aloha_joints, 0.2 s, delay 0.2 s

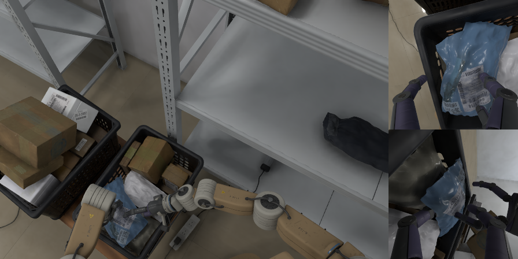R joints 75 -15 -85 41 -28 8 54, 493 224 286, 18 84 -52, 4 52 85, 56, tips 0 -36 147, 0 36 146. L joints 104 26 -105 68 -82 3 -110, 514 311 289, 6 10 -99, 48 -88 -6, 106, tips 0 61 146, 0 -61 147. Torso joints 275. Camera 183 137 1536, 39 -18 -90, -37 -93 2
[1.822, 0.446, -1.841, 1.185, -1.434, 0.060, -1.911, 0.84, 0.000, 0.061, 0.146, 0.000, -0.061, 0.147, 1.306, -0.261, -1.482, 0.723, -0.492, 0.134, 0.943, 0.44, 0.000, -0.036, 0.147, 0.000, 0.036, 0.146, 0.275]

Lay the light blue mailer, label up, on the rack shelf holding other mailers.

[1.832, 0.414, -1.935, 1.197, -1.281, 0.125, -1.860, 0.84, 0.000, 0.061, 0.146, 0.000, -0.061, 0.147, 1.303, -0.202, -1.476, 0.834, -0.516, 0.072, 0.959, 0.43, 0.000, -0.036, 0.146, 0.000, 0.036, 0.147, 0.275]
